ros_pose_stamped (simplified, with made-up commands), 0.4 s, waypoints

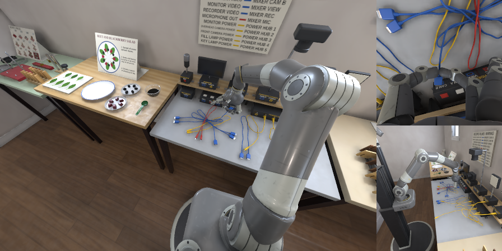R 678 91 74, 6 3 -100, 49 87 6, 0, tips 0 -13 158, 30 117 164, 0 9 161, -30 116 164. Base. Head 16 52. Camera 12 177 701, 59 17 -79, 28 -96 0
pose: {position: {x: 0.6778, y: 0.0908, z: 0.0738}, orientation: {x: 0.254, y: 0.966, z: 0.023, w: 0.027}}
gripper: {position: 0.0000}
thumb: {thumb_x: 0.0000, thumb_y: -0.0129, thumb_z: 0.1577}
index: {index_x: 0.0303, index_y: 0.1169, index_z: 0.1637}
middle: {middle_x: 0.0000, middle_y: 0.0093, middle_z: 0.1606}
ring: {ring_x: -0.0303, ring_y: 0.1158, ring_z: 0.1641}
base: {forward: 0.0000, left: 0.0000, turn_left: 0.000}
head: {pan: 0.281, tilt: 0.906}

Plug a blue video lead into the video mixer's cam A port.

pose: {position: {x: 0.7073, y: 0.1167, z: 0.0487}, orientation: {x: 0.056, y: 0.997, z: 0.031, w: 0.039}}
thumb: {thumb_x: 0.0000, thumb_y: -0.0107, thumb_z: 0.1564}
index: {index_x: 0.0303, index_y: 0.1203, index_z: 0.1604}
middle: {middle_x: 0.0000, middle_y: 0.0042, middle_z: 0.1574}
ring: {ring_x: -0.0303, ring_y: 0.1164, ring_z: 0.1635}
base: {forward: 0.0001, left: 0.0000, turn_left: 0.000}
head: {pan: 0.282, tilt: 0.906}
